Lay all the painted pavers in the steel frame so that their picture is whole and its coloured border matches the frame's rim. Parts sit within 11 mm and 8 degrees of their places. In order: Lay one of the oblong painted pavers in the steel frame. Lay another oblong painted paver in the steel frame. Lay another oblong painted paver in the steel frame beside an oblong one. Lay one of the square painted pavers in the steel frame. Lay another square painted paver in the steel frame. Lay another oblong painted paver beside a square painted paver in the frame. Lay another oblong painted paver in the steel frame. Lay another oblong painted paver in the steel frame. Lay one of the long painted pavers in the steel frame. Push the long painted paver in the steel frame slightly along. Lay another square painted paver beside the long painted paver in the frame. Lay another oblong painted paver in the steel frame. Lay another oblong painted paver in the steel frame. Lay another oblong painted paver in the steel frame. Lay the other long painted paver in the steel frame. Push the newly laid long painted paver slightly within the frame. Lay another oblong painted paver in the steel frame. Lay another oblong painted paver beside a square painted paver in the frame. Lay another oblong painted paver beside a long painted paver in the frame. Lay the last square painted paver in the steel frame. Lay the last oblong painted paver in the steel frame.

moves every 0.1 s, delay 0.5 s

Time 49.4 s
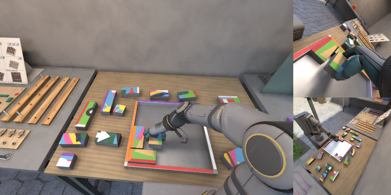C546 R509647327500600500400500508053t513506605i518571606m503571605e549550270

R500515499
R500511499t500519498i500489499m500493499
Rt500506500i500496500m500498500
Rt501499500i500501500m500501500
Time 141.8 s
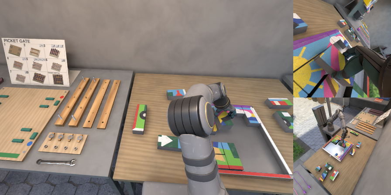C546 R597645356500600500600500499053t513506605i518571606m504572606e523566297

hold
hold
R500498499
hold
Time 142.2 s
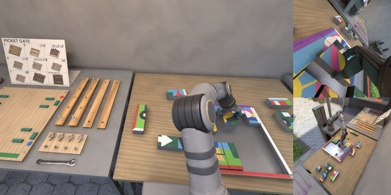C546 R602646357500600499600500492053t513506605i518571606m504572606e527569302

hold
hold
hold
hold
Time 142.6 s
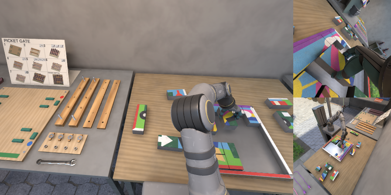C546 R602646357501600500600499492053t513506605i518571606m504572606e527569302

hold
R500498499
hold
hold
R500497500
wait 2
R499500499500500501500
R498503499
R498507498
R499511499
R500515500
R501517501
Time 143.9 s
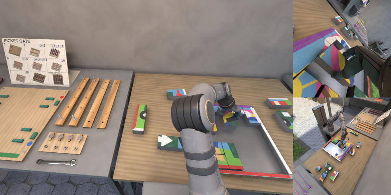C546 R602646356501600500600499492053t513506605i518571606m504572606e526569302

R501518501
R501518501
R500514500
R500511500t501524497i500484498m499490498
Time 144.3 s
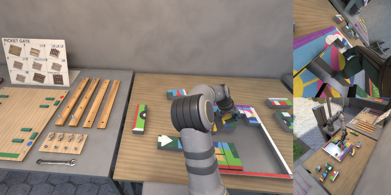C546 R601649356500600500600500492053t513506605i518571606m504572606e526570303

Rt500508500i500495500m500497500
R500501500500500501500t500499500i500501500m500501500
R500498500500500502500t500499500i500502500m501502500
R501496500500500505500t500499500i500502500m500502500
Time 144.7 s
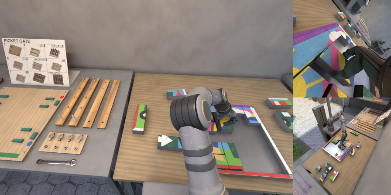C546 R601655356500600500600500492053t513506605i518571606m504572606e527573305

R502494499500500509500t500499500i500502500m500502500
R502491500501500513500t500496500i500505500m500505500
R500490499501500515500
R497490500501500514500
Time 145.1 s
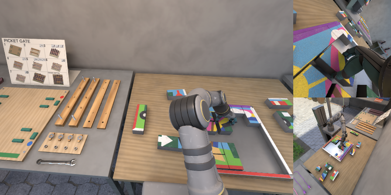C546 R601658357499600500600501492056t513504605i518573606m503573606e527574306

R492493501501500510500
R487497501
R485499501
R484500501
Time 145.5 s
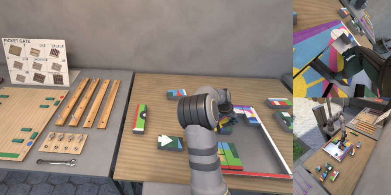C546 R601656357489599501599511492063t513501605i518577606m504577606e531572305

R488500501i500497500m500497499
hold
R498498500i500496500m500497499
R501497500m500496500
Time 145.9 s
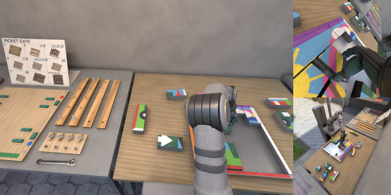C546 R598654357479598502597521492069t513499605i518581605m504581606e536568303

Ri499495501
Rm500496501
R500499500
Rm500496500
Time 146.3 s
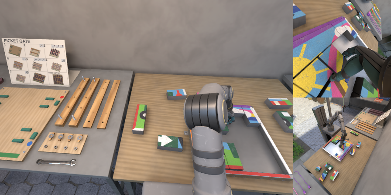C546 R595654357479598502597522492069t513499605i518581605m504581605e534568302

Ri500496500
hold
R499497500t500499499i500499500m499499500
R499492501
R499486504500497499500t500499500i500499501m499500500
R499481510500491498500t500499500i500499501m500499500
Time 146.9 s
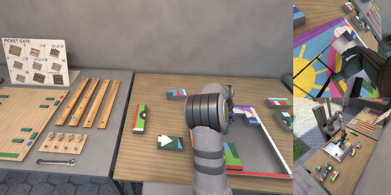C546 R595654357478598502597522492067t513499605i517579605m504579605e534567302

R500483519500482497500i500501500m501501500
R500488529500473497500
R500494538500465496500
R499498543501460495500i500501500m500501500
R499499544502458495500
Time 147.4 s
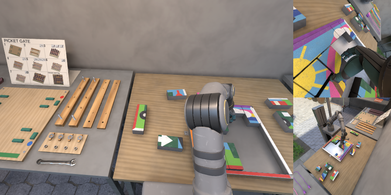C546 R595651358479598502597521493068t513498604i517579606m503579605e534567301

R499500544503458495500
R500499543504459496500
R500500541505460496500
R500500539505462497500
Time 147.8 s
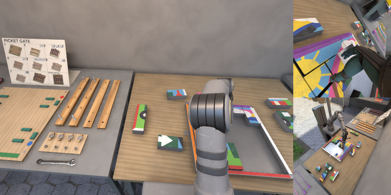C546 R595647367483598495596518523069t513498604i518580605m504580605e536566301

R499500537505463497500
R499499537505464498500
R499499537505465498500
R500499536505466499500
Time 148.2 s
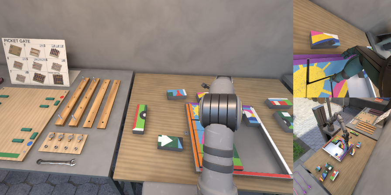C546 R595647381492599492575512565070t513498604i518580606m503580605e543568303

R500500533505468500500
R501502528504472500500
R501505521503479500500
R501509513502486500500
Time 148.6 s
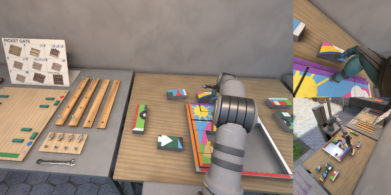C546 R595647394498600494541506591070t513498604i518580606m503580605e554572304

R501511507
R500511502
hold
R500503500
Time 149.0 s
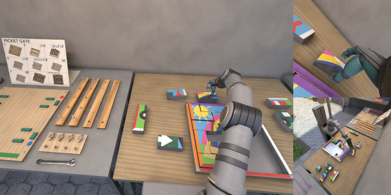C546 R595647405501600498507502600070t513498604i518580606m503580605e565584308

R500500500501500500500
hold
hold
hold
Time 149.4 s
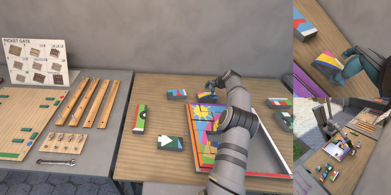C546 R595651407501600500498500600070t513498604i518580606m503580605e568592310

hold
R501504500
R501509500499500501500
R501516500
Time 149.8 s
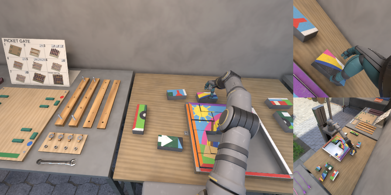C546 R595651407501600501498499600070t513498604i518580606m503580605e568591310

R500520500t500504500i500498500m500497500
R500520500t500505500i500496500m500495500
R500517500t500506500i500496500m500495500
R500511500t500505500i500496500m500495500
Rt500505500i500496500m500495500
Rt500505500i500496500m500495500
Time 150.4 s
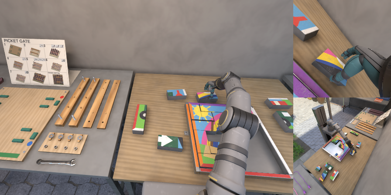C546 R596654407500600500498500600070t513498604i518580606m503580605e568593310

Rt500501500i500496500m499500500
Rt500501500i500501500m500499500
Rt501513500i500493500m500496500
Rt501526497i500486499m501491499
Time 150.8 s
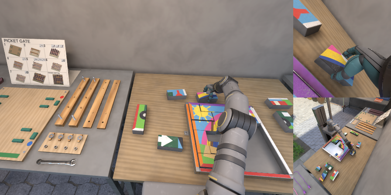C546 R595659407500600500498500600060t513503604i517577606m503576605e569596311

R500498500t502534494i500479498m500488498
R500494500
R501487499t502533493i499479497m500487498
R503476494
R507466486
R513461473501501500500
R519462462500502500500
R525471449500503500500
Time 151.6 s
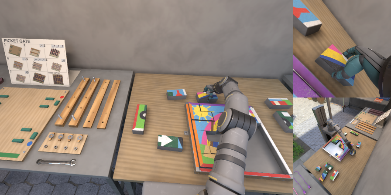C546 R595660407500600499498501600053t513507605i518572606m503573605e569595311

R529481440500504500500
R532490433500504500500
R534494429500504500500
R534497429499504500500
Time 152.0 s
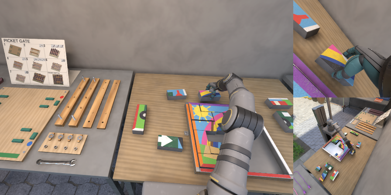C546 R597652403500600500498500600053t513507605i517572606m503573605e569588307

R533498433499504500500
R527498445499504501500
R520499459
R511502476
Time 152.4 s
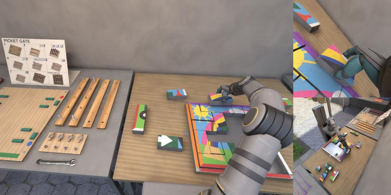C546 R606645385500600501502499600053t513507605i517572606m503573605e573572294

R505504488
hold
R501501499
R500499500
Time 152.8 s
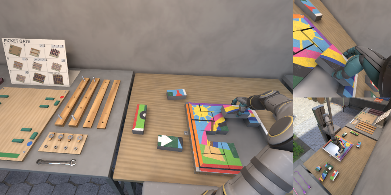C546 R615645365500600500506500600053t513507605i517572606m503573605e575564280

hold
hold
hold
hold
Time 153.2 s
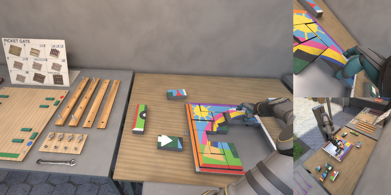C546 R619646357499600500508500600053t513507605i517572606m503573605e576563277

R500500501
R500504501
R500508501
R499512500
R499515500
R500518500
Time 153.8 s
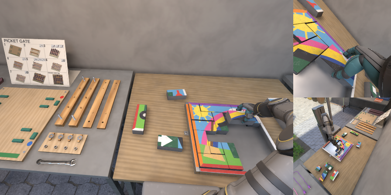C546 R619646357499600500508500600053t513507605i517572606m503573605e576564277

R501518500
R501518500
R500514500
R499511500t500525496i500484499m501490499
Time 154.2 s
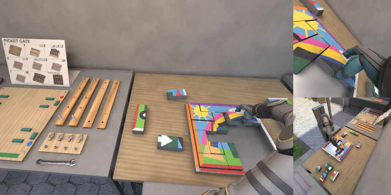C546 R619650357499600500508500600053t513507605i517572606m503573605e577565278

Rt500509500i500495500m500497500
R500501500501499500500t500499500i500501500m500501500
R500499499502499500500t500499500i500501500
R500497499504500500500t500498500i500502500m500502500
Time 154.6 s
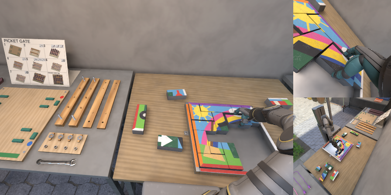C546 R620656357499600500508500600053t513507605i517572606m503573605e580567278

R500494498509500499500t500498500i500502500m500502500
R499491499514500499500t500494500i500505500m500505500
R500491500516500499500i500505500
R500491503515500499500i500502500m500502500
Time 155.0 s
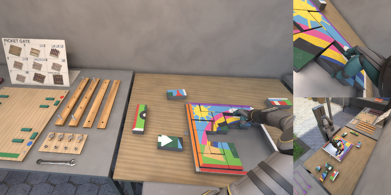C546 R620658357499600500507500600056t512506605i517574606m503574606e581569279

R501493510510500499500t500499500
R501496516506500500500
R501499519t500501500
R501500518t500504500
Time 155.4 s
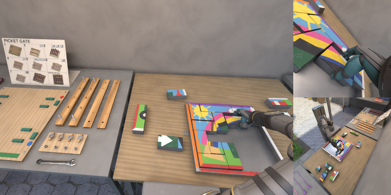C546 R619657357500599511507489599064t512501605i517578606m503578606e584569274

R501500513t500506500
R500499508t500507501
R499498503t500508501
R500497499t501507501
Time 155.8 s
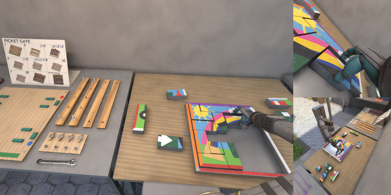C546 R620654361501598522507478597071t512496604i517579606m503579606e589572267

Rt501507501
R500498499
Rt500506500
Rt500505500
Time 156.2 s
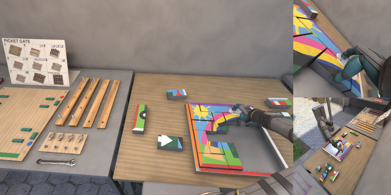C546 R620655365501597522507478597070t512497604i517579606m503579606e589573270

hold
hold
R499495501t500502501i500502500m500502500
R498490503t500501501
R491484507499499500500
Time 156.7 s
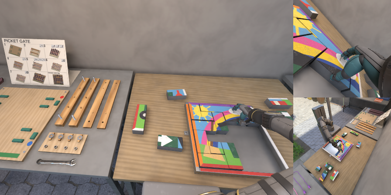C546 R620654364501597523507477597066t513501604i517579606m503579606e589573270

R482481514498499500500t500501500
R466485524496498500500t500499500
R452490534495497500500t500497500
R441496541495497500500
R436498545495497500500
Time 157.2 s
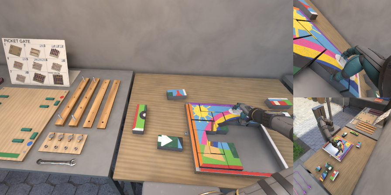C546 R620652364501597523507477597068t513500605i517581606m503580606e588572270

R434499546494497500500
R433499546494496499500
R432499546494496499500
R432500546494496499500
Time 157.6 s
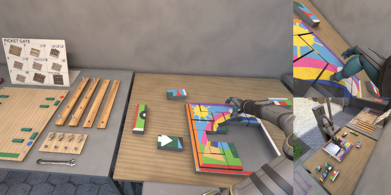C546 R609647372500598518505482598069t513499605i517581606m503581606e582567276

R432500547494496500500
R432499547494496500500
R434499545495497500500
R438500542495497499500
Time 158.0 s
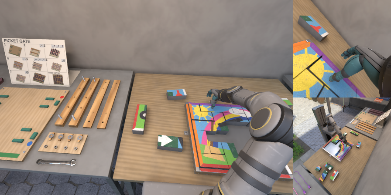C546 R590647385500599513502487599070t513498605i517581606m503581606e570566289

R450503533
R464507524497498499500
R480510514
R491512507
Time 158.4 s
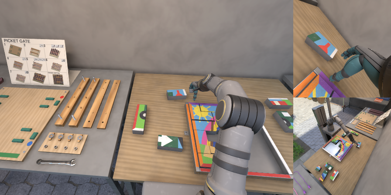C546 R568647401499600505497495600070t513498605i517581606m503581606e555571302

hold
hold
hold
hold
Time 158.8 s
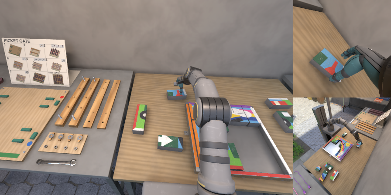C546 R550649413500600500494500600070t513498605i517581606m503581606e545580312

hold
hold
hold
R501504499
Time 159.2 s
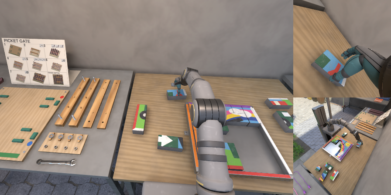C546 R548651415500600499494501600070t513498605i517581606m503581606e544584314

R501509499501500501500
R501517499
R501521499i500498500m500498500
R501520499t500502500i500496500m500496500
R501517499
Ri500497500m500496500
R500505500t500502500i500496500m500496500
R500501500m500495500
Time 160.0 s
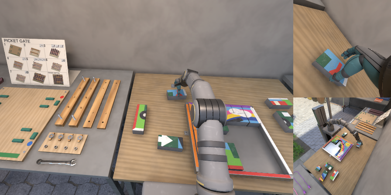C546 R548654414500600500494500600070t513498605i517581606m503581606e544584314

Ri500496500m500495500
Rt500502500i500496500m500495500
Rt499501499i500501499m500500499
Rt499501499
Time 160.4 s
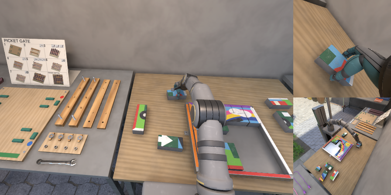C546 R549660414500600500494500600064t513500605i517577606m503577606e545586315

Rt500502499i500502500
Rt500504500
Rt500506500
Rt500502500
Rt501511500i500492500m500496500
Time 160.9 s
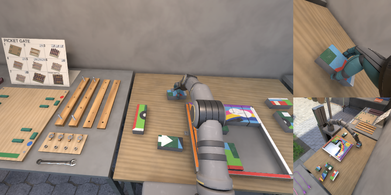C546 R548660414500600500494500600058t513503605i517574605m503573605e545587315

Rt501523497i500484499m500491499
R501499500t502533494i500479498m501488499
R502493499
R505486497t502533493i499479497m500487498
R514475489
R525465479
R541459465500502500500
R552462455500503500500
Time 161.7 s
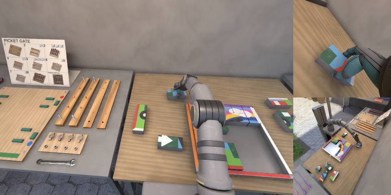C546 R549660414500600500494500600053t513507604i518572605m503573605e545587315

R561471448500503500500
R564483445500503500500
R566491444500503500500
R565496443500503500500
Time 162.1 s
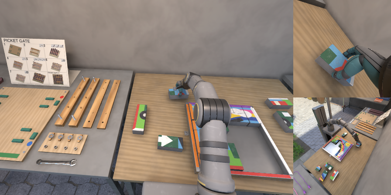C546 R551656412500600500494500600053t513508605i517572605m503573605e547581312

R565497444499503500500e524485467
R565498444499503500500e521489469
R565498444499503500500e520492472
R565498444500504500500
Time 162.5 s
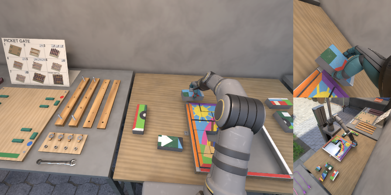C546 R570645396500600501497499600053t513508605i517572605m503573605e555568300

R565497444
R565498444500504500500
R564498446
R560498448500503500500
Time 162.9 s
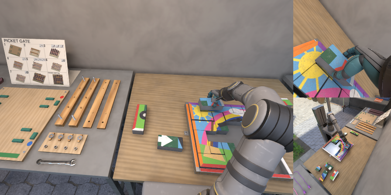C546 R588645379500600501500499600053t513507605i517572605m503573605e564562288

R550498457499503500500
R538499467
R522501481
R511504490
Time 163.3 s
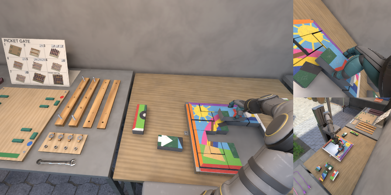C546 R612645359500600501504499600053t513507605i517572605m503573605e570561279

R503503497
hold
hold
hold
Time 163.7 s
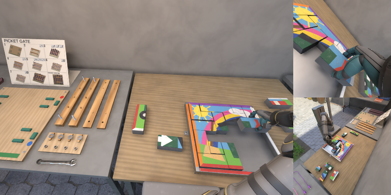C546 R628645344500600501507499600053t513507605i517572605m503573605e576562274

hold
Rt501533492i501479497
hold
R500498500
